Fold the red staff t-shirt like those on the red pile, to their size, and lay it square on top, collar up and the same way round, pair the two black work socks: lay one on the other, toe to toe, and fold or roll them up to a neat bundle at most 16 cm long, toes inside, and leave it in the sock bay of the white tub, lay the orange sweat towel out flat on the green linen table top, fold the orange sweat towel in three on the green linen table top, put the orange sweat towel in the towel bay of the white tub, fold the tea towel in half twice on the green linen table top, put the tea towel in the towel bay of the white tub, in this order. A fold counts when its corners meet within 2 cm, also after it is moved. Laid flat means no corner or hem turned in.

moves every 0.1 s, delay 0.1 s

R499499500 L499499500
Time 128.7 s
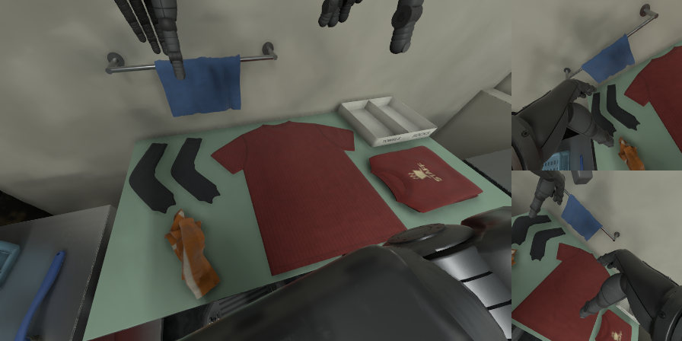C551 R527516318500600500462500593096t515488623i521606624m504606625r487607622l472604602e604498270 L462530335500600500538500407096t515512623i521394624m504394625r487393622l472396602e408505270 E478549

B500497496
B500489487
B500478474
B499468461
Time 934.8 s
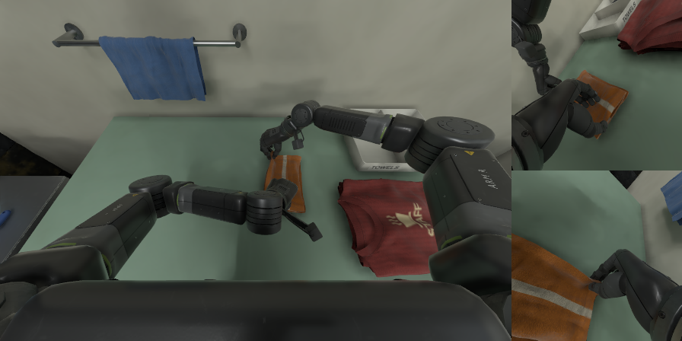C557 R511636357508600499402508515001t515536626i521551626m504552627r488547622l472549609e589568309 L519630304504600506449507414043t515482624i521424625m504424625r487423621l472422610e430606299 E500554

hold
hold
hold
hold
R498498499 L498499499501502500500
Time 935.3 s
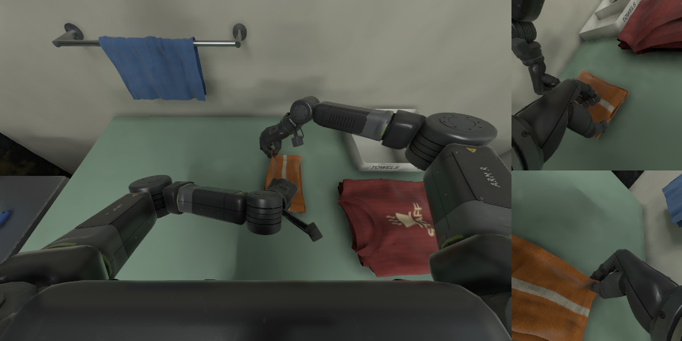C557 R511634357510599499402510514001t515536626i521551626m504552627r488547622l472549609e589566309 L519630304504600506449507414043t515482624i521424625m504424625r487423621l472422610e430606299 E500554

R496496498 L497499499501504500500t500499500r500501500
R493493497500499499500 L494499500501507499500m500501500
R491491497500499498500 L492499500501511498500m501500500l500501500
R489490496500498498500 L490499501501514498500t500496500i500502500m500501500r500501500
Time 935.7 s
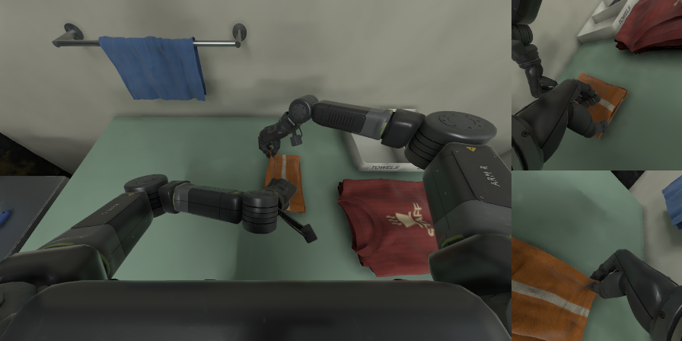C557 R509633356511599499402511514001t515536626i521551626m504552627r488547622l472549609e588566309 L517630304504600506444508418042t515481624i521424625m504424625r487424621l472422610e428605299 E500554

R488490496500498498500 L489498501501515498500t500499500m500501500r500501500e470487502
R487490496500498498500 L489498501501515497500t500497500e469486501
R487490496 L489499501502516497500t500501500m500502500r500501500
R487492496499499499500 L489499501502516498500t500497500i500501500m500501500l500501500
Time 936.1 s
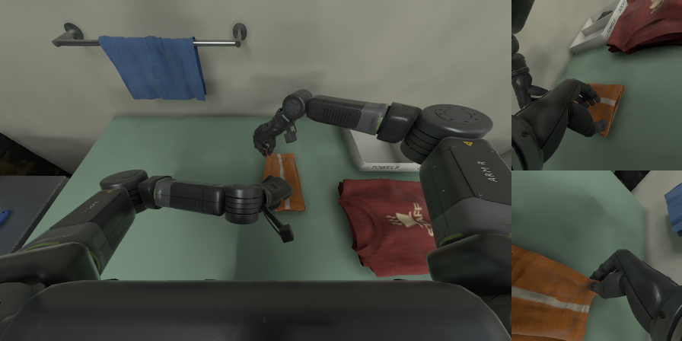C557 R505629355513599499402513511001t515536626i521551626m504552627r488547622l472549609e585563311 L514630305509599507429511431038t515479624i521426625m504425625r487425621l472423610e417601299 E500554

R486492496500499499500 L489499501502516498500t500501500m500501500r500502500
R486493497500499499500e489493505 L489499501501516498500t500496500i500502500r500501500l500502500
R485493496500499499500 L489500501501516498500t500501500i500501500m500501500r500501500
R485494496500499499500 L490499501501516498500t500496499i500501500r500501500
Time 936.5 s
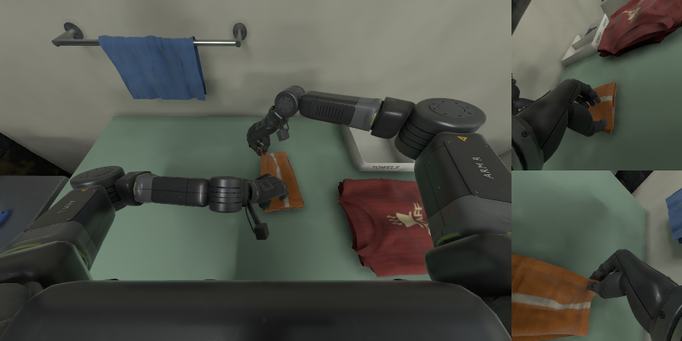C557 R500627354515599499402515510001t515536626i521551626m504552627r488547622l472549609e581562313 L510630306513599507416514448035t515477624i521428625m504426625r488426621l472424610e406595298 E500554

R485495496500499499500 L490499501501516497500t500501500m500502500
R485495497500499499500 L490499501501515497500t500497500i500501500m500501500r500501500l500501500
R485496497500499499500 L490499501501515498500t500501500m500501500r500501500
R485496497500499499500 L490499500501515498500t500498500i500501500l500501500
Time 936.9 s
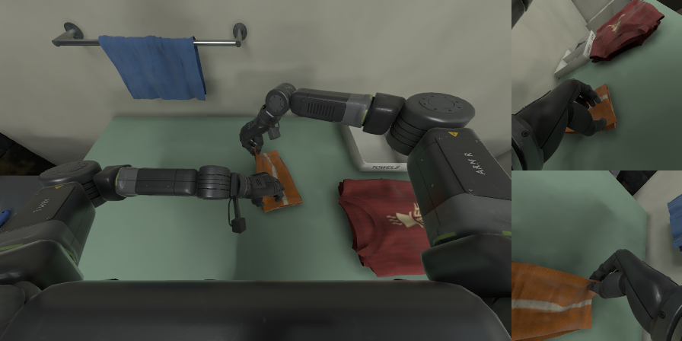C557 R494625353516599499402516509001t515536626i521551626m504552627r488547622l472549609e577560315 L506630306517598505407518467033t515476624i521428625m504428625r488427621l472425610e398588297 E500554

R487497498500499499500 L492498501501514498500t500502500
R490498498 L494499501501510498500e492482502
R494499498 L496499501501506499500
R497499499
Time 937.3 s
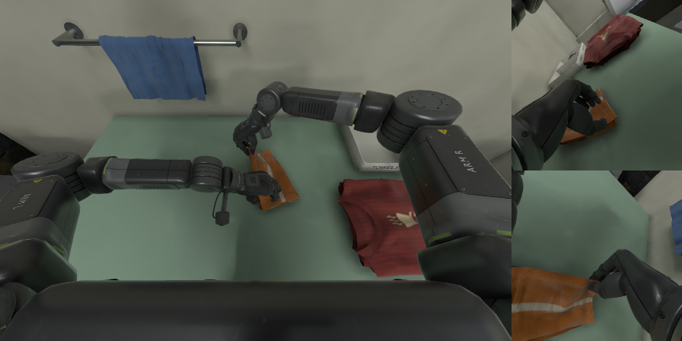C557 R490625352517599499402517508001t515536626i521551626m504552627r488547622l472549609e572560316 L504630307520598503404521482033t515477624i521429625m504428625r488428621l472426610e393581297 E500554

hold
hold
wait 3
R502499499 L502499498
hold
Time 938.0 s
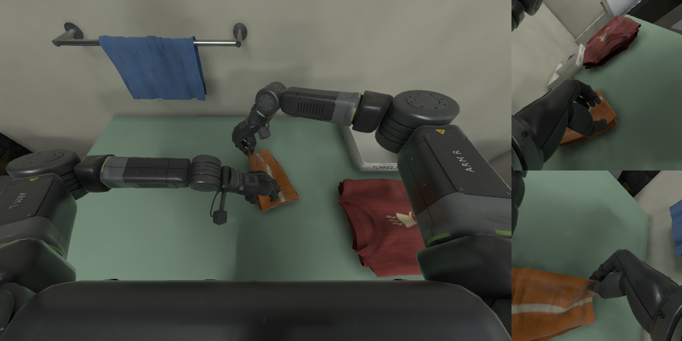C557 R489625352517599499402517508001t515536626i521551626m504552627r488547622l472549609e572560316 L503630307520598504404521484034t515478624i521429625m504428625r488428621l472426610e392579297 E500554

hold
hold
R501497499 L500499499500500499500i500499500m500499500l500501500
R502494498 L499499500501499498500t500496500i500501500m500501500r500501500
R503489498500500501500 L498499500501498496500t500499500
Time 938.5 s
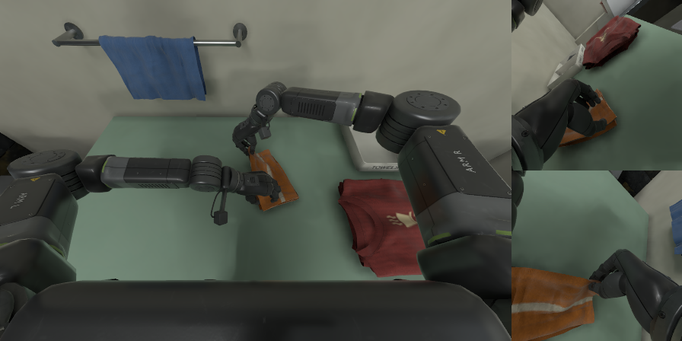C557 R490625352517599499402517508001t515536626i521551626m504552627r488547622l472549609e572560316 L503630307521598504404521484034t515478624i521429625m504428625r488428621l472426610e393580297 E500554

R504486498 L497498500501497495500t500496500i500502500
R504484498500500501500 L497498501502496493500t500501500i501500500
R505483498500500501500 L497498501502495493500i500499500m500499500l501501500
R506483499500500502500e508490498 L497498501502495493500i500499500m500501500
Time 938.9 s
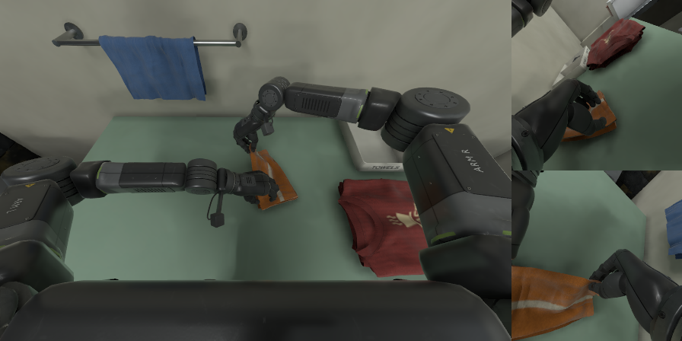C557 R491621352516599499402516508001t515536626i521551626m504552627r488547622l472549609e574558316 L503629307526597505405526481030t515475624i521430625m504429625r488429621l472427610e389582294 E500554

R505483499 L497498501501496494500
R504487499 L498498500501497495500i500501500
R503492499 L498499500501498496500
R502496499
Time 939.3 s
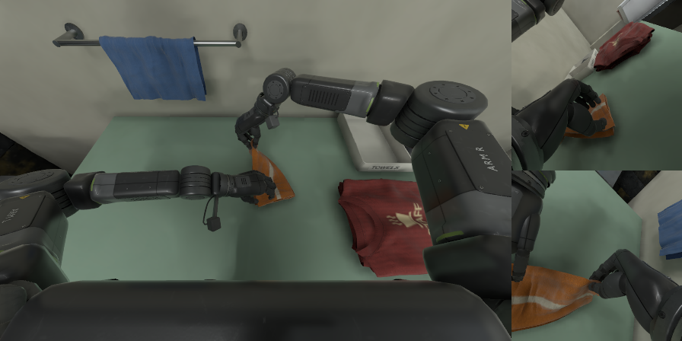C557 R492615352514599499401514508001t515536626i521551626m504552627r488547622l472549609e577555315 L502629308534593509410536476031t515477624i521430625m504430625r488429621l473427610e386586289 E500554

hold
hold
hold
L498502501500500502500t500498500r500501500
L496506502499501503500t500494499i500503500m500501500l500501500
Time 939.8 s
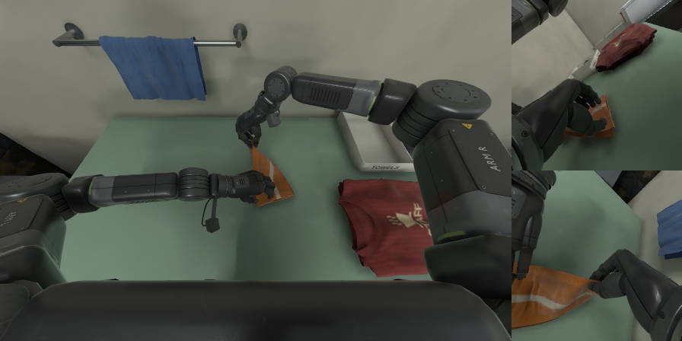C557 R493614352514599499401514508001t515536626i521551626m504552627r488547622l472549609e577554315 L501629308536593510411538476031t515477624i521430625m504430625r488429621l473427610e385586287 E500554

L493509505499502505500t500499500i500501500m500500501
L492511506498502505500t500495499i500503500m500502500r500501500
L492510506499502505500t500502501i500499500m500501500
L494509504499502504500
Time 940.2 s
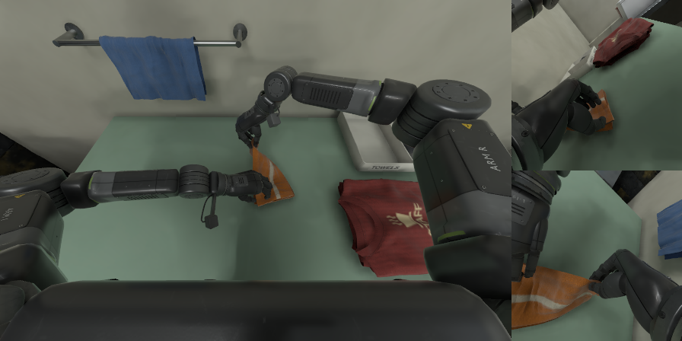C557 R493614352514599499401514508001t515536626i521551626m504552627r488547622l472549609e577555315 L499632310531595508408532477026t515473624i521432625m504431625r488430621l473428610e385583289 E500554

L497510502500501503500
L499511500
L500512499
L501510499
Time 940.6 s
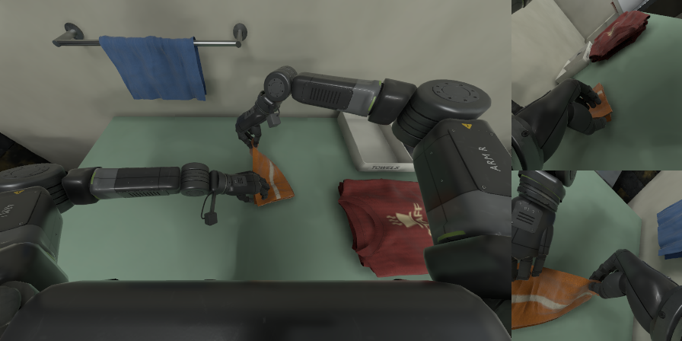C557 R493614352514599499401514508001t515536626i521551626m504552627r488547622l472549609e577555315 L497637311528596507407529478028t515475625i521431625m504432625r488431621l473428610e386582290 E500554

L501507499
L501505499t500498500i500502500m500502500r500502500l500502499
L501502500500500498500t500496499i500501500m500501500l500503499
L502501499501500495500t501490497i500504499m500502499r500506500l500506500
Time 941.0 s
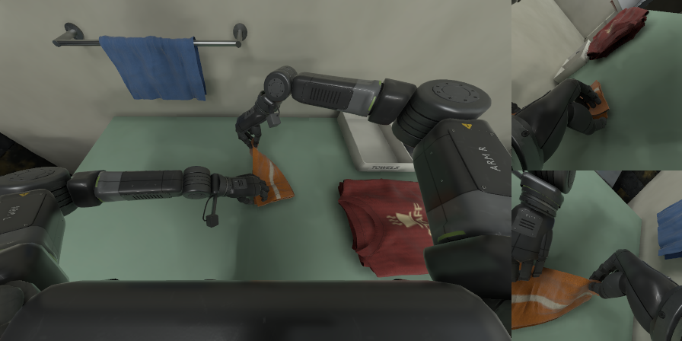C557 R493614352514599499401514508001t515536626i521551626m504552627r488547622l472549609e577555315 L497640312528596507407529478028t515475625i521432625m504432625r488431621l473429609e386584290 E500554

L502500499502500493500t500497500i500504500m500503500r500503500l500503500
L502500499502500492500t500496500i500502500m500501500r500504500l500504500
L502500500502500492500t499504502i500499501r500501500l500502500
L502500500502500492500t500498500i500503500m500504500r500504500l500504500
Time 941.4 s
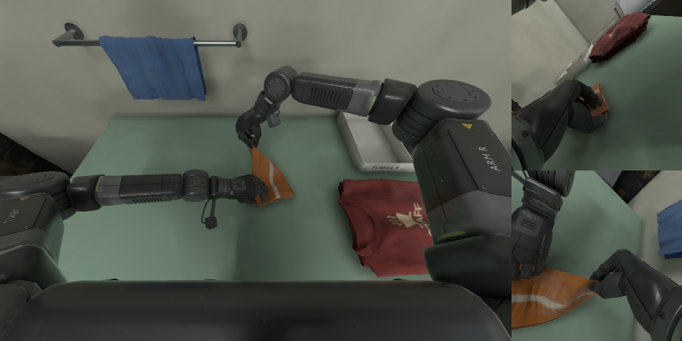C557 R493614352514599499401514508001t515536626i521551626m504552627r488547622l472549609e577555315 L498640312535593509409536479018t515469624i521436625m504435625r488436621l473434609e385586287 E500554

L502499500t500497500i500504500
L503498500t500495500i500505500m500504500r500504500l500504500
L504496500499500504500i500504500m500504500r500503500
L505496500498500509500t500496500i500505500m500504500r500504500l500505500
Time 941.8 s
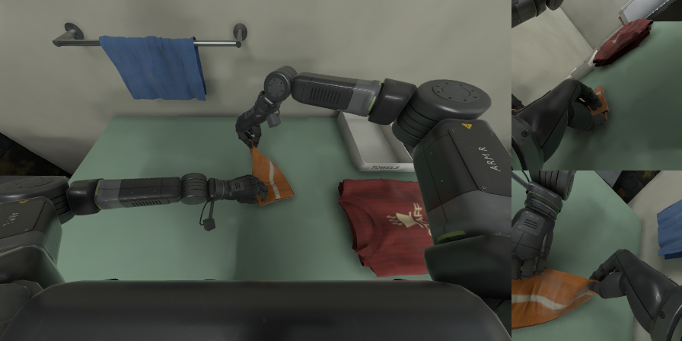C557 R493614352514599499401514508001t515536626i521551626m504552627r488547622l472549609e577555315 L499640312542590510412543479012t515466624i521439625m504439625r488440621l473438609e384587286 E500554

L506494500497500513500t500496500i500505500m500504500r500504500l500505500
L507495501497500514500t500496500i500505500m500505500r500504500l500505500
L505496500498500510500t500496500i500505500m500505500r500504500l500505500
L503498499499500505500t500496500i500505500m500505500r500504500l500505500
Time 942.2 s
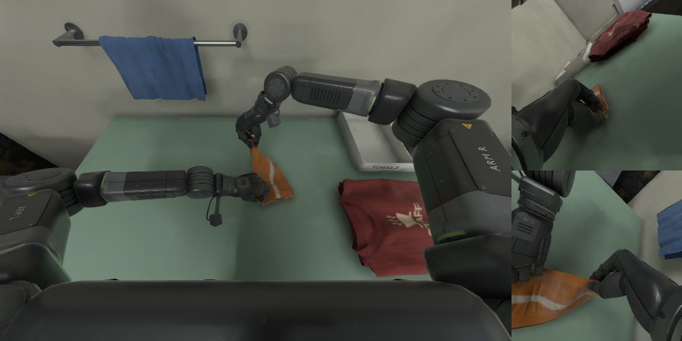C557 R493614352514599499401514508001t515536626i521551626m504552627r488547622l472549609e577555315 L500639312528596507407529478003t515462624i521445625m504444625r488445621l472444609e389585291 E500554

R500498499 Lt500495500i500506499m500505500r500505500l500505500
Lt500493500i500507499m500505500r500505500
Lt500492499m500506499r500505500
Lt500492498m500502499
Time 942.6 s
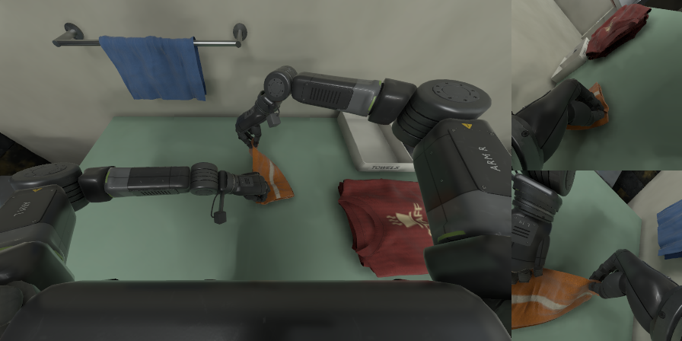C557 R493614352514599499401514508001t515536626i521551626m504552627r488547622l472549609e577554315 L501639312524597506406525478000t515460626i521449626m504449626r488450622l472450609e390585293 E500554

L500498499t502479492i499511495m500507497
L500495498500501501500t504468487i498517493m501509496
L500491497500503503500t505466484i497518491
L500489497499504504500i497517492m501508496
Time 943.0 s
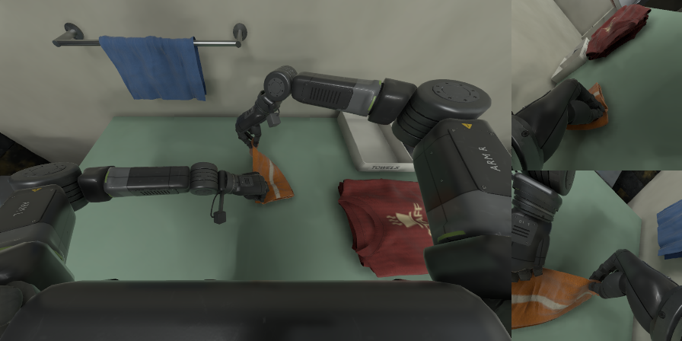C557 R493614352514599499401514508001t515536626i521551626m504552627r488547622l472549609e577554315 L500638312524597506406525478000t513456625i522452625m504453625r488453622l472451609e390584293 E500554

L500487497499504505500
L499487496499504505500m500509495e503481511
L499486495499504505500
L499486496499504504500t505470485
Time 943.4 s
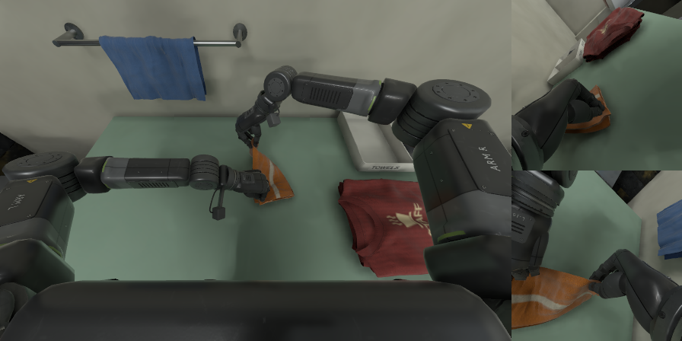C557 R493614352514599499401514508001t515536626i521551626m504552627r488547622l472549609e577554315 L500634311518598504403519483000t514453624i522450626m504453625r488453622l472451609e391579297 E500554

L500489496499503503500
L500493497500502502500t502504501i499500500m502496500r500496500l500497500
hold
L500498499500501501500t502504500l500497500
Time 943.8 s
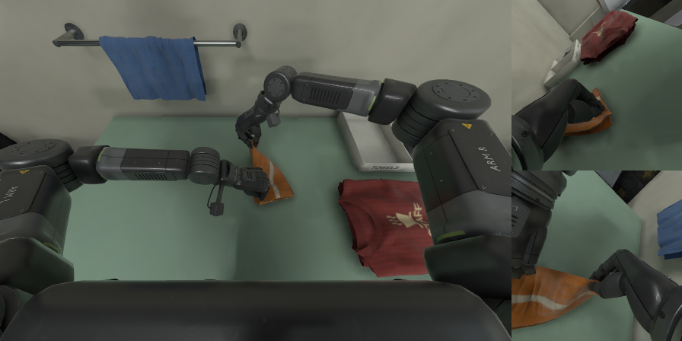C557 R493614352514599499401514508001t515536626i521551626m504552627r488547622l472549609e577554315 L500630310514599502402514487000t513453624i522449626m503453625r488453621l472450609e392574299 E500554

Lt501501499
Lt501496498i499504498m499500500
Lt501494498i499505498m500501500
Lt501497499i500502499m500500501
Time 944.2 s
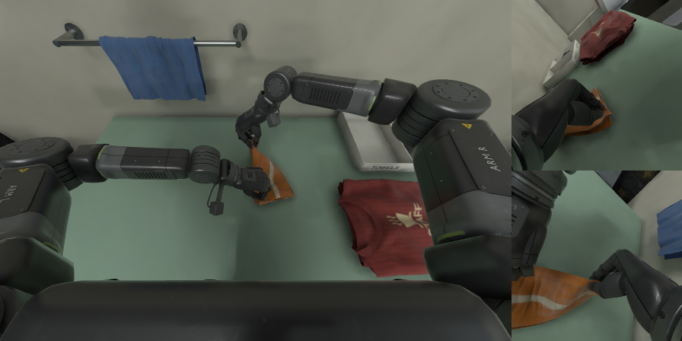C557 R493614352514599499401514508001t515536626i521551626m504552627r488547622l472549609e577554315 L499630310513599502402514488000t514457624i521449626m504450625r488450621l472447609e393573300 E500554

Lt501497499m501500500
Lm500500499
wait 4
L500499499500499499500
L499500500501499497500
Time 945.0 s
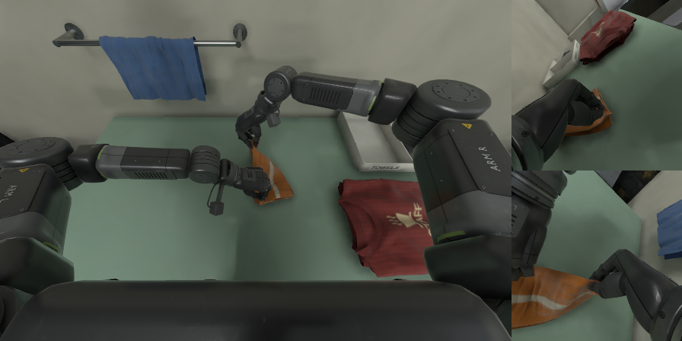C557 R493614352514599499401514508001t515536626i521551626m504552627r488547622l472549609e577554315 L499630310514599502402514488000t514457624i522448626m504450625r488450622l472447609e393573300 E500554

L497500501501498495500t500500499i500500499m500499501r500498500l500498500
L494500502501498493500t500503500i500498500m500497501r500497500
L493500503502497492500t500510500i500489501m500490501r500493500l501494500
L493500504502497491500t500505500i500496500m500496500r500496500l500497500
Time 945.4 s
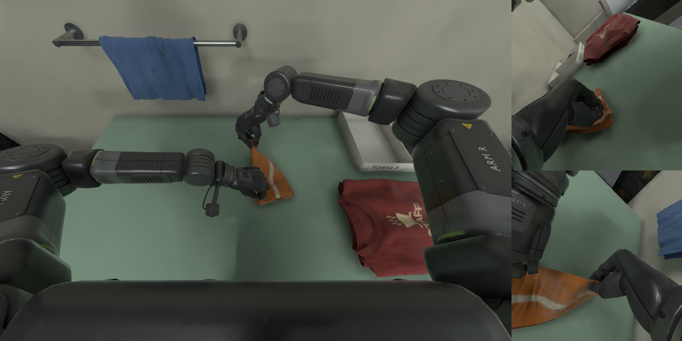C557 R493614352514599499401514508001t515536626i521551626m504552627r488547622l472549609e577554315 L498630311521598503403521485000t514459624i522446626m504448625r488447621l472445609e389575297 E500554

L494501504502497490500t500508500i500494500m500493500r500493500l500494500
L494501506502497490500t500503501i499499500m500497500r500496500
L494502506502496490500t501508500i499493500m500493500r500492500l500493500
L494502506502496490500t501503500i500498500m500497500r500497500l500496500
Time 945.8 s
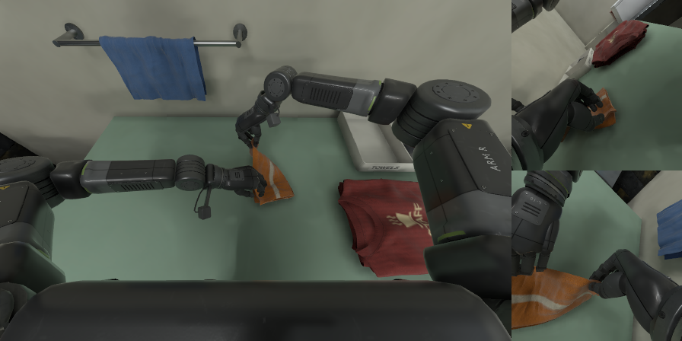C557 R493614352514599499401514508001t515536626i521551626m504552627r488547622l472549609e577554315 L496631313533594507408534482012t514467624i521440626m504440625r488440621l472439609e384577291 E500554

L495503505502497490500t501505500i500495499m500494500r500494500l500494500
L496504506502499490500t500501500i500499499m500498500r500498500l500497500
L497507506502500491500t500503500i500496500m500496500r500496500l500496500
L497509509502499492500
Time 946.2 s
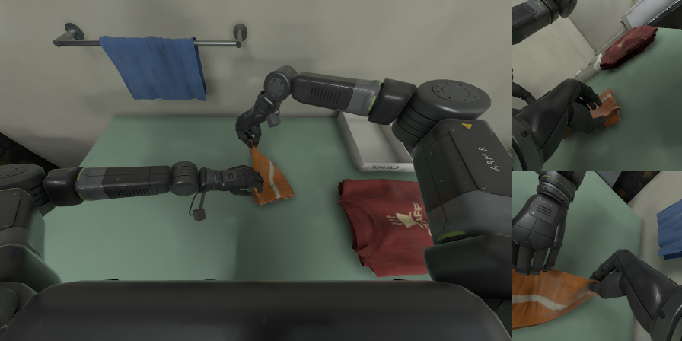C557 R493614352514599499401514508001t515536626i521551626m504552627r488547622l472549609e577555315 L495632316545589511414546480021t515471624i521435625m504435625r488434621l472433609e381578287 E500554

L497510509502499492500t500503500l500497500
L497510509502499493500m500499500r500499500
L501509507502500494500l500499500e513487517
L507507504501500495500
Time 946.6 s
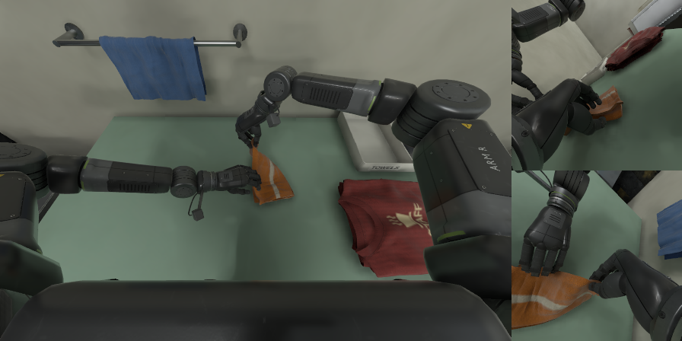C557 R493614352514599499401514508001t515536626i521551626m504552627r488547622l472549609e577554315 L493636319553584513418554480026t515474624i521433626m504433625r488432621l472430609e383569293 E500554

L511503502
L513501501500500498500
L513499500
L513498500
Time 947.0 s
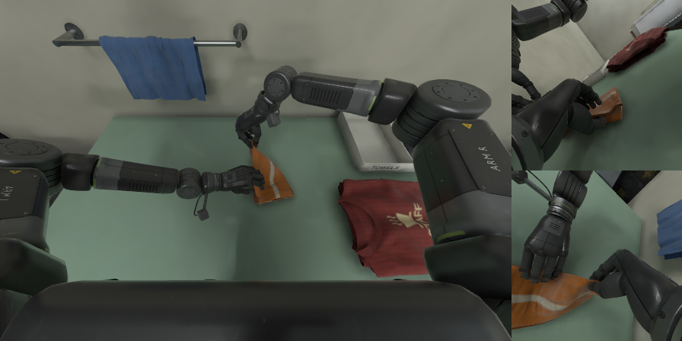C557 R493614352514599499401514508001t515536626i521551626m504552627r488547622l472549609e577554315 L497638321557581514421559481026t515474624i521433626m504432625r487432621l472430609e387571296 E500554

L510499500
L507498500
L503499499
L502499497i500501500r500501500l500502500
